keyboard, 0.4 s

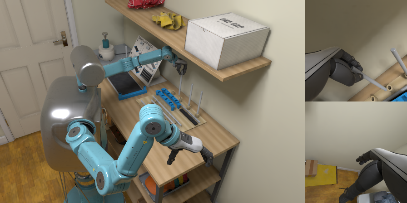R 136 610 471, 9 100 0, 100 -9 -2, 96, tips 15 -12 123, 21 106 124, 4 106 125. L 236 865 1427, 12 99 8, -84 14 -52, 2, tips 15 -36 124, 24 -55 125, 6 -52 124. Base. Camera 1122, 2 62 78, 100 -4 0

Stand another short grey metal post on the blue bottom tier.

L> a76 r19 w36 x2
